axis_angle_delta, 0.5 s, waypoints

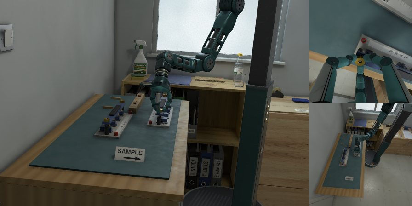R 266 444 948, 0 -1 -100, 22 -98 1, 20, tips 0 -19 152, 15 9 152, -17 10 152. Base. Camera -368 1832 1409, 41 -87 -27, -90 -44 5

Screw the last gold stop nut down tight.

position: -0.1 0.1 0.1; rotation: 0.02 -0.01 -1.00 26.2; gripper: 0.5; thumb: 0.0 0.9 -0.4; index: -1.0 -0.6 -0.5; middle: 1.0 -0.6 -0.5
